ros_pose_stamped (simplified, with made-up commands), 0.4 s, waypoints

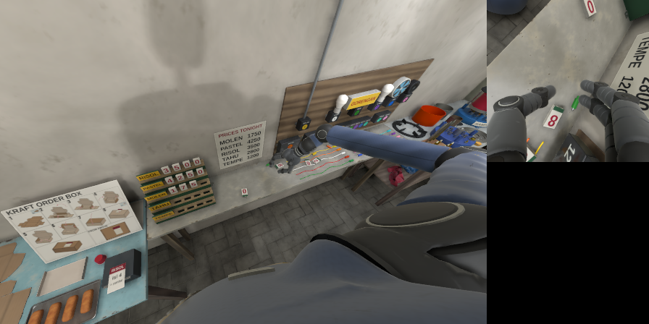R 663 -463 81, 28 45 -85, 70 51 50, 42, tips 0 -33 176, 15 32 178, -15 31 178. Base. Head -21 49. Camera 127 -38 884, 61 -23 -75, -36 -93 0
pose: {position: {x: 0.6630, y: -0.4627, z: 0.0807}, orientation: {x: 0.414, y: 0.868, z: 0.272, w: 0.031}}
gripper: {position: 0.0425}
thumb: {thumb_x: 0.0000, thumb_y: -0.0334, thumb_z: 0.1764}
index: {index_x: 0.0152, index_y: 0.0318, index_z: 0.1778}
middle: {middle_x: -0.0152, middle_y: 0.0314, middle_z: 0.1778}
base: {forward: 0.0000, left: 0.0000, turn_left: 0.000}
head: {pan: -0.363, tilt: 0.851}

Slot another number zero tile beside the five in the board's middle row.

pose: {position: {x: 0.6828, y: -0.5760, z: 0.0632}, orientation: {x: 0.281, y: 0.956, z: 0.086, w: 0.011}}
gripper: {position: 0.0415}
thumb: {thumb_x: 0.0000, thumb_y: -0.0328, thumb_z: 0.1764}
index: {index_x: 0.0152, index_y: 0.0310, index_z: 0.1777}
middle: {middle_x: -0.0152, middle_y: 0.0310, middle_z: 0.1782}
base: {forward: 0.0002, left: 0.0008, turn_left: 0.000}
